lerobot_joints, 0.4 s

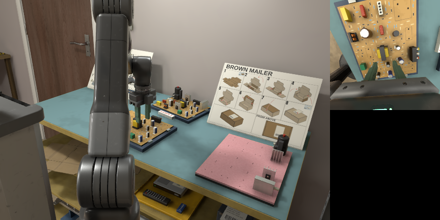R joints -36 40 82 0 59 -45, 520 251 79, 0 0 -100, 99 -16 0, 43. Torso joints 391. Base. Camera -286 -362 568, 77 49 -41, 54 -84 3
{"j1.pos": -35.8, "j2.pos": 39.7, "j3.pos": 81.7, "j4.pos": -0.1, "j5.pos": 58.5, "j6.pos": -45.1, "grip.pos": 39, "t1.pos": 390.8, "forward.pos": 0.0, "left.pos": 0.0, "turn_left.pos": 0.0}

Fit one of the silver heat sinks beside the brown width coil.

{"j1.pos": -26.4, "j2.pos": 33.6, "j3.pos": 89.6, "j4.pos": 0.0, "j5.pos": 56.7, "j6.pos": -39.7, "grip.pos": 48, "t1.pos": 390.7, "forward.pos": 0.0, "left.pos": 0.1, "turn_left.pos": 0.0}
